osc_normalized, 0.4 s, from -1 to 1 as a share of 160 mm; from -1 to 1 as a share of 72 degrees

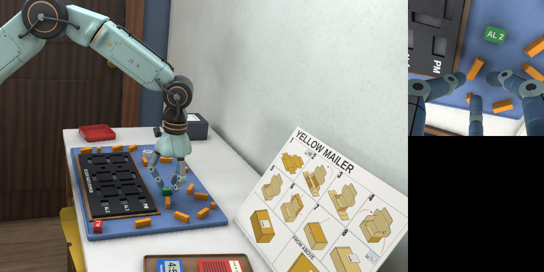R 537 -93 931, -1 0 -100, 100 -7 -1, 30, tips 0 -23 147, 20 11 147, -20 11 147. Base. Camera 417 -1121 1463, 18 92 -35, 98 -15 10

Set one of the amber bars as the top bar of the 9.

[0.015, 0.003, -0.142, 0.000, 0.000, 0.000, 0.58, 0.000, 0.000, 0.000, 0.000, 0.000, 0.000, 0.000, 0.000, 0.000, 0.000, 0.000, 0.000]
